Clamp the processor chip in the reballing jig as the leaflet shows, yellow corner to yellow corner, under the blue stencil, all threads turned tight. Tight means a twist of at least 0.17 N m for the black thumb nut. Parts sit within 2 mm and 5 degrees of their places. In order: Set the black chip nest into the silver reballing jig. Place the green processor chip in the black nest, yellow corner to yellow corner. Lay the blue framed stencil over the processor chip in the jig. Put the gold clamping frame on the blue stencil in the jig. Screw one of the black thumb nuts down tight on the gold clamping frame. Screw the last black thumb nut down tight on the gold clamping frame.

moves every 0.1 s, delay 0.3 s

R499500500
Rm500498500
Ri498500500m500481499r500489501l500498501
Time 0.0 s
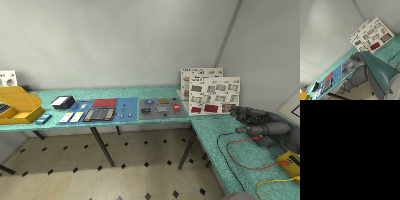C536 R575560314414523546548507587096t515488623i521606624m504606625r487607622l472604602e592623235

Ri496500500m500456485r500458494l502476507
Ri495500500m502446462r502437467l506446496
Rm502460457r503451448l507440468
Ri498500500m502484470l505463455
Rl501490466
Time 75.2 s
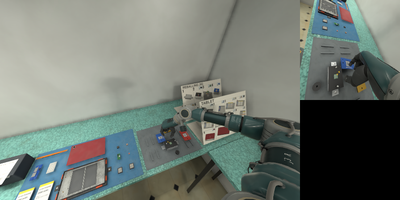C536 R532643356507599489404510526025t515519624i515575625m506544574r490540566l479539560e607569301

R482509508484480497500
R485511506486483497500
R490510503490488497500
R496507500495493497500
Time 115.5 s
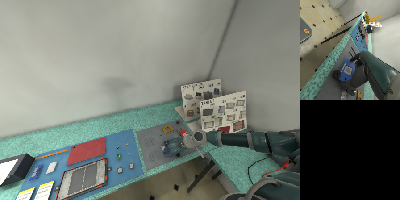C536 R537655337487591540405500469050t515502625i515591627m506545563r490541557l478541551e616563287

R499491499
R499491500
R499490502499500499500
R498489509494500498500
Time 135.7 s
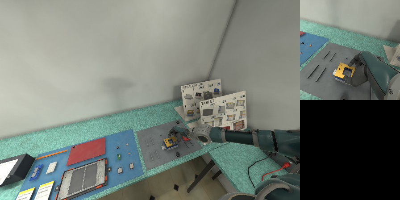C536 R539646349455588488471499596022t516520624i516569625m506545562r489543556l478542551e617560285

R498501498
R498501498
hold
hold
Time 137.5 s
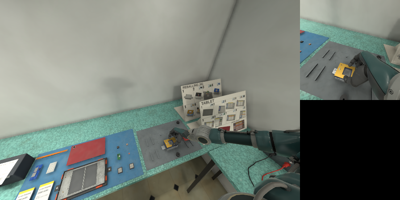C536 R539648349455588488471499596022t515520624i516569625m506545562r489543556l478542551e617561285

hold
hold
R498500498t500513498i501488497
hold
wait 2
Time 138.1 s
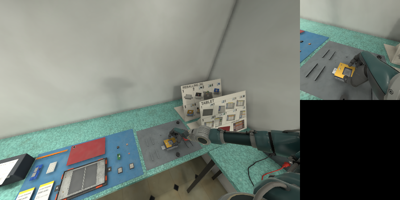C536 R539649349455588487471499596022t516520624i516569625m506545562r489543556l478542551e617561286

R499500498
hold
Rt500510498i501490498m500500501r500500501l500500501
R499501497t500501499i500501499m500499505r501498503
Rt500491500i500513500m500497508r500498505l501499504
R498500498t499487500i499516500m500499507r500498508l501498505
Rt499485500i499517500m500500506
R498498499t500492500i500507500m500501505r500500504
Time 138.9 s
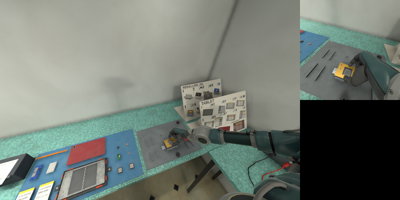C536 R539649349455588487471499596021t516521624i515570625m506545564r490542557l478542552e617561286

R498496498t500498500i500501500r500500502l500500502
R498493498
R499490496501499499500l500500502
R501487493501497498500
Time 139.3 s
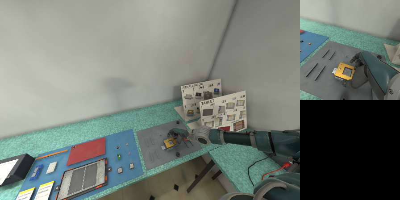C536 R539649349455588487471499596044t515507624i515588625m506543573r490540565l478540557e617561286

R503487487502491495500
R505489480505482489500l501499501
R506494475508475485500
R506500474510473484500
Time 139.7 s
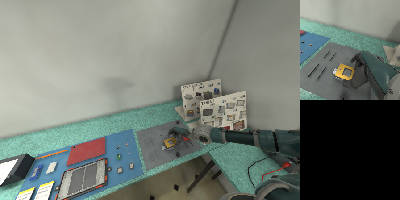C536 R539645348457589487469499595043t515507624i515586625m506544575r490540566l478540559e618559284

R506507475511473485500
R506513475512473486500
R505517479511476489500
R502519486509484493500
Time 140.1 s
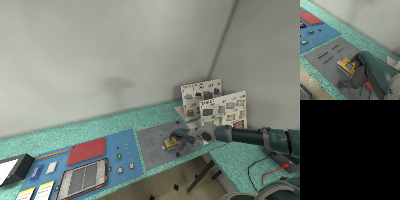C536 R543643339479597487441498581043t515507624i515586625m506544575r490540566l479539560e619554280

R500515493505491497500
hold
hold
hold
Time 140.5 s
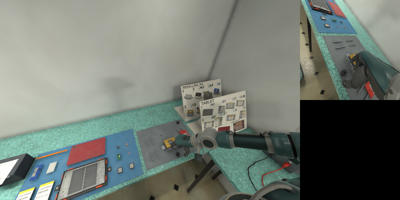C536 R547650332499600499418500557043t515507624i515586625m506544575r490540566l479539560e619554280

hold
hold
R499500499
hold
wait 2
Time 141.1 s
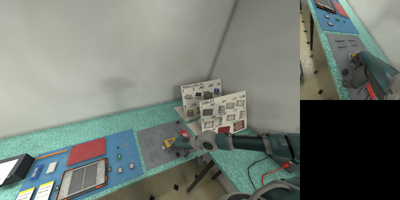C536 R547651332499600500416500554043t515507624i515586625m506544575r490540566l479539560e619554280

R499502499t500505500i500494500
R499505499t500511500i500489500
R499506499t500511500i500488500
R498505500501500499500t500501500i500498500
R498504499t501509499i501491499m500500498r500501498l500500499
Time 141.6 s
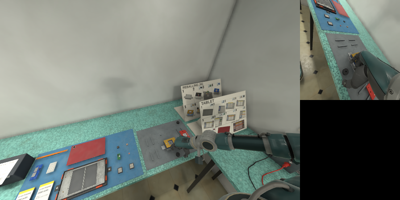C536 R547652332499600500416500555038t515510624i515583625m506544575r490540566l479539560e619555280

Rt500502500i500497500m500500499r500501500l500501500
Rt500503500i500498500m499500500l500500501
R499500499t500505499i500494499m500500501l501500500
Rt500501500i500501500
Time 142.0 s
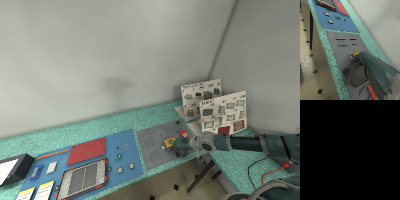C536 R547654332500600500416500554023t515519624i515572625m506544573r490540565l479539559e619556281

Rr500499500
hold
R499502498
R499504498
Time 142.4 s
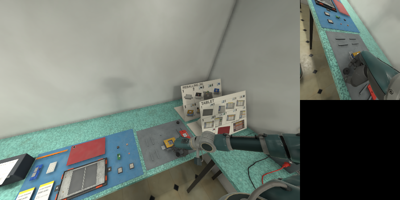C536 R547654332500600500416500554020t515522624i515571625m506544574r490541566l479539559e619556281

R499506498
R498506498
R498506498
R498505498
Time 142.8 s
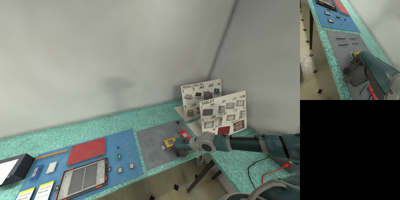C536 R547656332500600500416500554022t515521624i515573625m506544574r490540566l479539559e619557282

hold
R499500498
hold
hold
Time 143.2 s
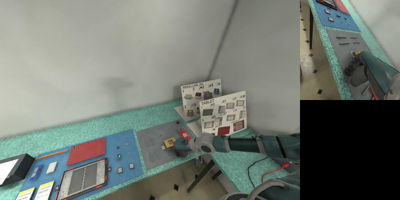C536 R547658333500600501416499554021t515521624i515572625m506544574r490540566l479539559e618558283

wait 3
Rt500504500i500496500
R499499498
Rt500504500i500495500
Rt500504500i500495500
R498500499i500495500
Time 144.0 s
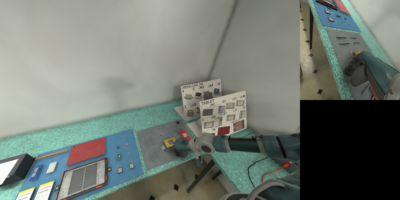C536 R547657332500600500416500554019t515523624i515572625m506544574r490540566l479539559e618558283

Rt500503500i500495500
Rt500503500i500495500
Rt500499500i500497500
Rt500503499i500496498
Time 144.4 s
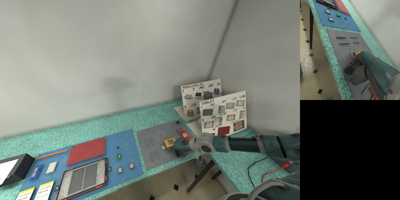C536 R547657332500600500416500554012t515527624i515566625m506544574r490540566l479539559e618558283

R499500498t500508498i501492497m500500497r500501498l500500498
Rt501512497i502490497r500500497
Rt501512497m500500497r500500497l500500497
Rm500500497r500500497
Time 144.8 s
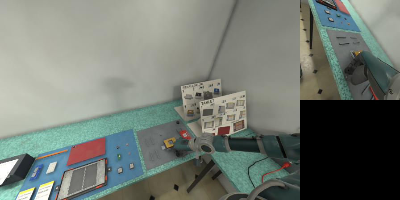C536 R547657333500600500416500554011t515527624i515563625m506544574r490540566l479539559e618558283

Rm500500497r500500497l501501498
Rm500500497r500500497l501501498
R499496498
R499492497m500500497r500501497l500500498
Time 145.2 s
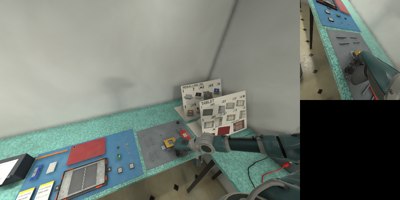C536 R547657332500600500416500554010t515529624i516563625m507544570r490540562l479539556e618558283

R499485496
R499479496m500500497r500501498l500500498
R499478497
R498482499t502510498m500501498r499501498l500501499
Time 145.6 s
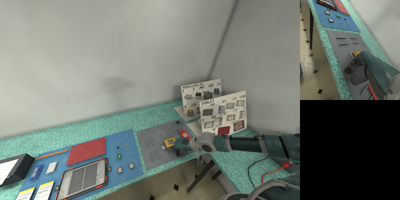C536 R547655332500600500416500554010t515529624i516563625m507544566r490540559l479540553e619557282

R494486502500497500500
R490488507500492500500
R484490512500484500500m500500499r500502499l500501499
R478492516500477500500
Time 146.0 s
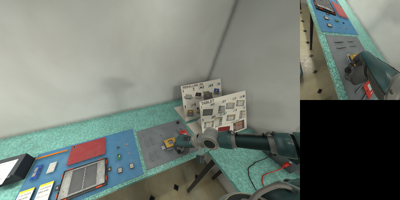C536 R547647332500600501416500554010t515529624i516563625m507545564r490541557l479541552e620552278

R475495518500474500500
R476497518500473500500
R478499516500473501500
R480500514500474501500
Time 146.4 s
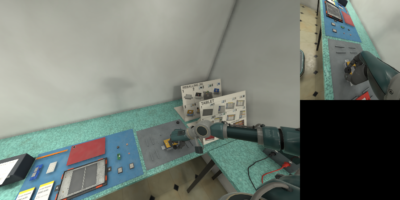C536 R540643338500600500405500531010t516529624i516563625m507545563r490543556l478542551e618557283

R486501510500480500500
R492501506500487500500
R496501501501494500500
hold
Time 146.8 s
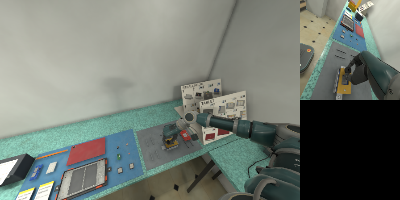C536 R531643344499600500400499494010t516529624i516563625m507545563r490543556l478542551e611568295

hold
hold
hold
hold
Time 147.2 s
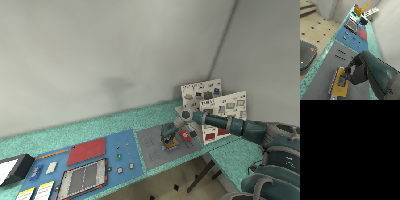C536 R530643345500600500401500485010t516529624i516563625m507545563r490543556l478542551e609572298

hold
R500501499
R500504500
R500505500
R499505500
R499504500
R500504499
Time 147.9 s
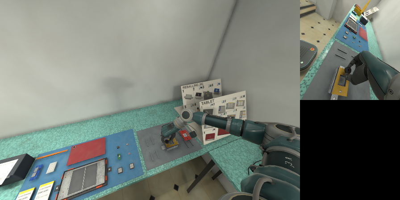C536 R530645346500600500401500486010t516529624i516563625m507545563r490543556l478542551e608572299

R500503499
R499503499
R499504499
R499503499
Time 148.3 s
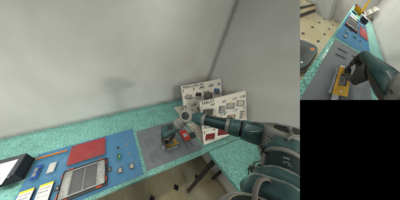C536 R530647346500600500401500486010t516529624i516563625m507545563r490543556l478542551e608573299

R499499499
hold
R499499499
hold
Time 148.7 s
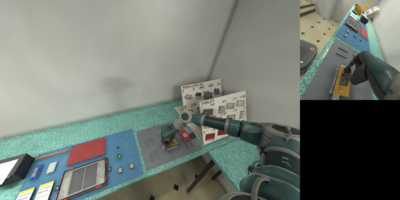C536 R530648346500600500401500486010t516529624i516563625m507545562r490543556l478542551e608574299

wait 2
R499499499500515499500
R500500499500530499500
R500500499500534500500
R500500499500532500500
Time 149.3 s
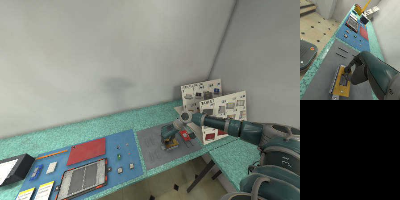C536 R530647346500600500401500488010t516529624i516563625m507545562r490543556l478542551e608573299

R500500499500531499500
R500500499500530500500
R500500499500530500500
R500500499500529500500
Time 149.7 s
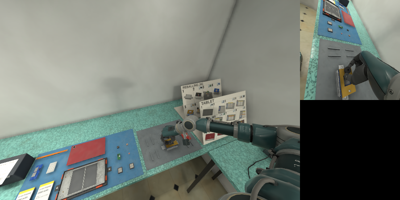C536 R531647347500600500406500535010t516529624i516563625m507545562r490543556l478542551e612569294

R500500499500530499500
R500500499500534499500
R500500499500539499500e496516503
R500499500501531500500
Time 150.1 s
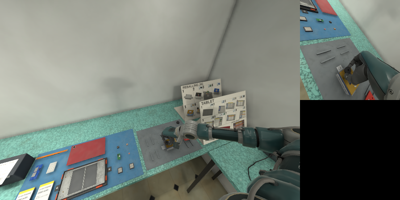C536 R531648346500600499429500571010t516529624i516563625m507545562r490543556l478542551e613567292

R500499500501515500500
hold
hold
R500500496t502508498i500495499
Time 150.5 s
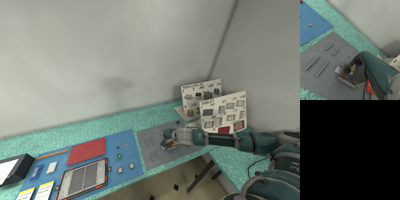C536 R531648346500600500467500595010t515528624i516562625m507545562r490543556l478542551e612572293

R501500493500500500500t500502500i500498500
R502500489t500499500i500500499
R502500486t500497500i501499499
R503500484t500496500i501498499
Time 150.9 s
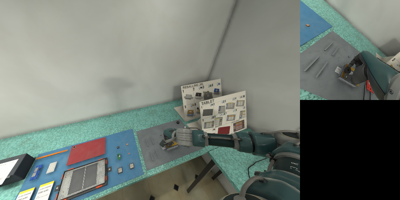C536 R531648346500600500468500595010t516529624i516564626m507545562r490543556l478542551e612573293

R504501483t500496500i501494499
R508501483t500494500i501494498m500499502r500499502l500499501
R511501484t500489500i501495498m500499506r500498504l500498504
R512501484t500486500i501496498r500497505l501497504
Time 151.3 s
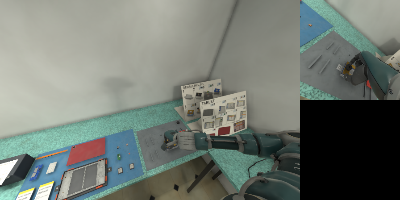C537 R532647341500600501469499595020t515526624i515578627m507545562r490543556l478542551e613571291

R508500484t500483500i501498500m500500506r500499506l501499505
R502500484i502498500m500500506
R497500486i502500501r500501503l500500503
R493500489t500497500r500500502
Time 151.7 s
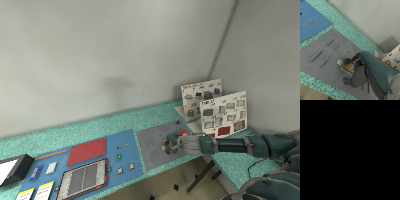C537 R537647337500600501469499595038t515513624i514589624m507544568r490541560l478539555e615566288

R489500490m499500501r500500502l500500502
R486500493i504498501
R483500495i505500501m500500501r500499501l501500501
R485500502
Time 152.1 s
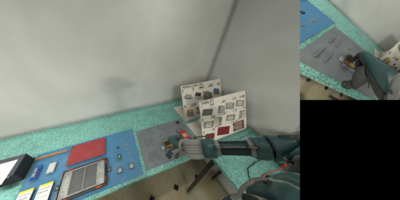C536 R537647333501600501470500595048t515503624i512590625m507544573r490541564l478539558e616564287

R490500507i502506500
R496500510i501507500
R501500511i500506499
R505500510i500506499
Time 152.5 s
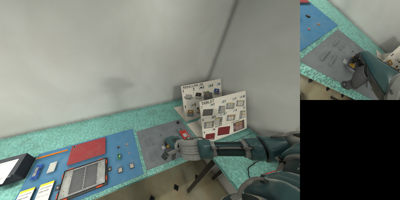C536 R532647333500600500469500595046t515503624i517586626m506543574r490540566l479539559e615569290

R508500508i497506499
R511500505i496504499
R513500501i495500500
R511500495i496496500
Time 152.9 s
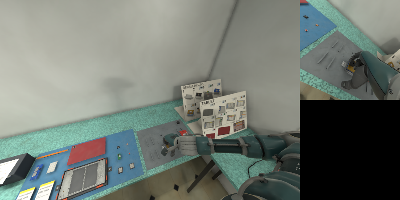C536 R532647337499600500468500595050t515503624i520592626m506543574r490540566l479539559e614570291

R508499490i497493501
R503499487i498492501
R499500486i500491501
R494500487i502490501
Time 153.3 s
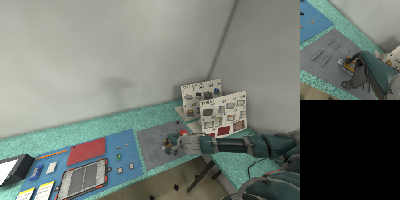C536 R536647337500600500468500595052t515503624i514598624m506543574r490540566l479539559e615566288

R490500489i504491501
R486500492i504494501
R483500495
R486500502i503501501
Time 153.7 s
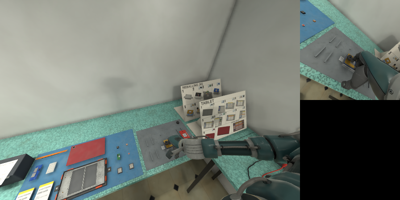C536 R537647333500600501470500595049t515503624i512590625m506543574r490540566l479539559e616564287

R491500507i502504500
R496500509i501507500
R500500510i499508500
R505500510i499509500
